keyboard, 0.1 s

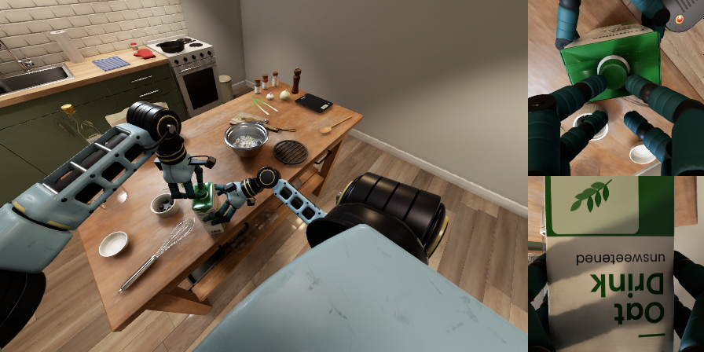R -176 513 288, -88 42 -23, 25 0 -97, 83, tips 18 -53 131, 19 46 132, -19 45 132, -19 -58 133. L -204 413 289, 1 100 0, 0 0 -100, 14, tips 19 15 131, 19 -15 131, -19 -15 131, -19 15 131. Camera 633, 0 77 64, 100 0 0

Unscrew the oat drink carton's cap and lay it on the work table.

R> x15 L> f1
